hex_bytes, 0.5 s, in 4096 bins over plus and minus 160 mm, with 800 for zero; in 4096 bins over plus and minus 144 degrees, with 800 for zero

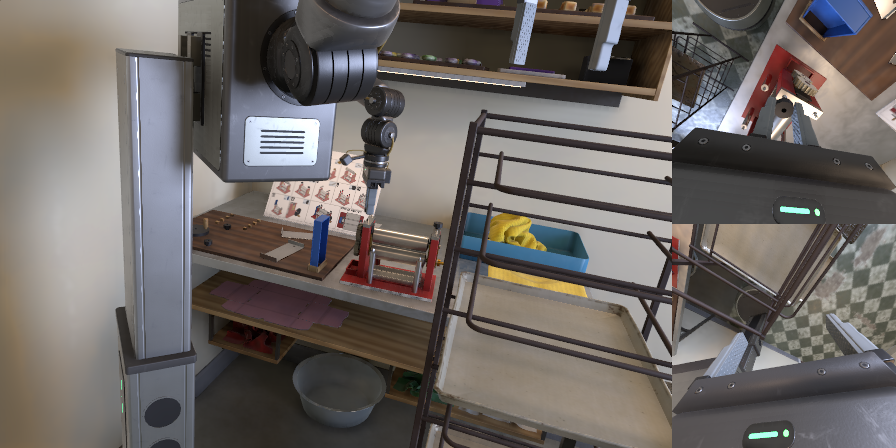R 267 -28 638, 0 100 0, 45 0 -89, 110. L 131 382 1304, 0 100 0, -6 0 100, 24. Base. Camera 1423, 3 32 95, 99 -10 0

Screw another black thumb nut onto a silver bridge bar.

8008008008008008000007FD80381F800800800FFF800800800
